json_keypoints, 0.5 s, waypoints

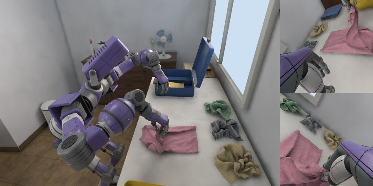R 516 -171 143, 0 0 -100, 100 9 0, 0, tips 15 37 125, 22 49 125, 4 48 126, -12 47 122. L 472 178 172, -11 8 -99, -78 61 14, 30, tips 15 -24 124, 21 -70 125, 4 -69 125, -12 -70 122. Base. Camera 589 -750 690, -23 84 -49, 97 22 -7
{"right": {"points": [515.6, -170.7, 263.4, 505.6, -171.5, 143.4, 525.5, -169.7, 143.4], "thumb": [15.2, 37.2, 124.6], "index": [21.7, 49.5, 125.4], "middle": [4.4, 48.2, 125.8], "ring": [-12.4, 46.7, 121.5]}, "left": {"points": [485.6, 168.4, 290.8, 452.8, 193.9, 175.5, 491.9, 163.1, 168.5], "thumb": [15.3, -24.3, 124.0], "index": [21.0, -69.5, 125.1], "middle": [4.0, -69.4, 124.8], "ring": [-12.4, -69.8, 121.6]}, "base": [0.0, 0.0, 0.000]}

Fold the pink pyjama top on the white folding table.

{"right": {"points": [508.6, -169.5, 261.0, 498.4, -170.3, 141.0, 518.3, -168.6, 141.0], "thumb": [20.0, 74.5, 105.0], "index": [18.0, 26.4, 113.6], "middle": [5.1, 36.3, 118.7], "ring": [-12.4, 47.0, 121.4]}, "left": {"points": [484.4, 168.6, 291.0, 451.6, 194.2, 175.7, 490.7, 163.4, 168.7], "thumb": [15.4, -24.2, 124.0], "index": [21.0, -69.7, 125.1], "middle": [4.0, -70.1, 125.1]}}
